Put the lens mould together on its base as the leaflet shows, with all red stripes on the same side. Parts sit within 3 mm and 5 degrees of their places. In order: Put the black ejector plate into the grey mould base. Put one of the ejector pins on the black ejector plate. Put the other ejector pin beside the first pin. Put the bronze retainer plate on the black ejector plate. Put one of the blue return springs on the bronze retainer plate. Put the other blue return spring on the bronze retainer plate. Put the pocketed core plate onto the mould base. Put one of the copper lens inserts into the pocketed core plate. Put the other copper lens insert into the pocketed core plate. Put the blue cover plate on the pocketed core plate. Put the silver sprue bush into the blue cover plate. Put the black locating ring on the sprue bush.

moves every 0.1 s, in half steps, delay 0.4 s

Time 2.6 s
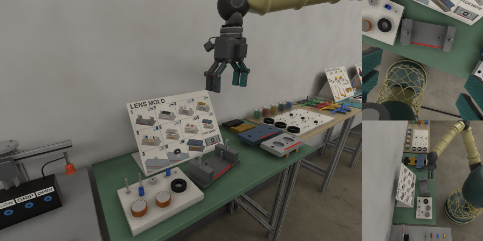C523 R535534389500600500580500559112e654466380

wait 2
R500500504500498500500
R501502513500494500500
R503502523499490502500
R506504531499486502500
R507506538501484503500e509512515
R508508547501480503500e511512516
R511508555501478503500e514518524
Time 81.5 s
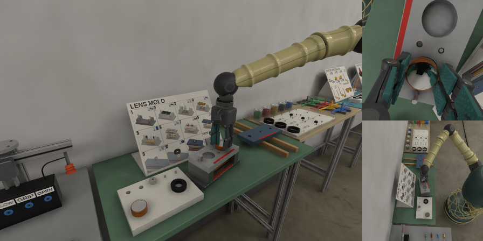C523 R538592406500600500431500572046e652495409

hold
hold
hold
hold
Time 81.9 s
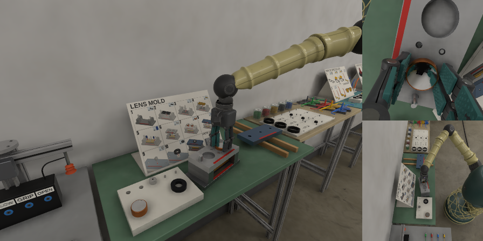C523 R538595406500600500431500572046e651496409

R500500500500500500512
hold
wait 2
R501492498
R499478497e507498499
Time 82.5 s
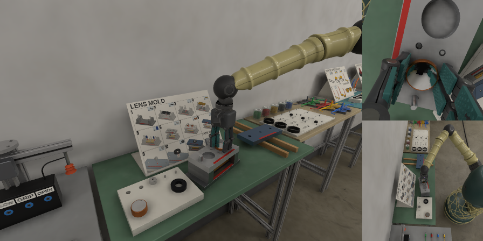C523 R538595406500600500431500572056e651496409

R484466486
R462462468
R440470447500500500503
R426484434e426484480
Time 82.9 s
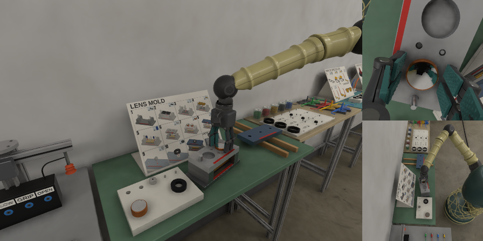C523 R538593406500600500431500572058e652496409

R423496433e419492481
R423506433e414494477
R423508433e416496473
R422510430e414500473
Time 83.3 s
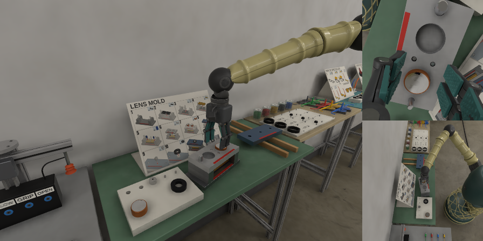C523 R528586398500600500431500572061e640491405

R421510432e415502471
R423512433e415504469
R423514431e415508464
R423514433e416510463
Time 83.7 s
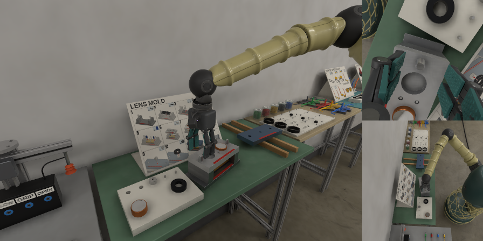C523 R511587383500600500431500572061e621490399

R423514433e419514462
R423514433e419516460
R425518436e423518457
R430518441e427520457
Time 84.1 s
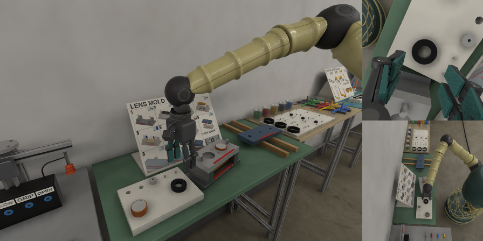C523 R494590367500600500431500572061e602492391

R439520445e436522463
R451518457e449520471
R465518469e463516479
R479518482e477512488
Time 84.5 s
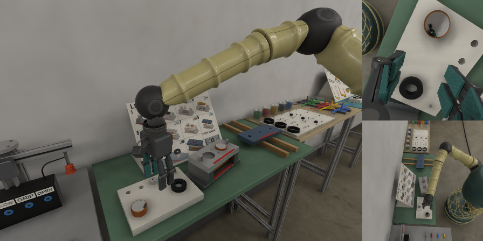C523 R477594353500600500431500572061e584496381

R490512493e487508494
Re496502498
R500500500
hold
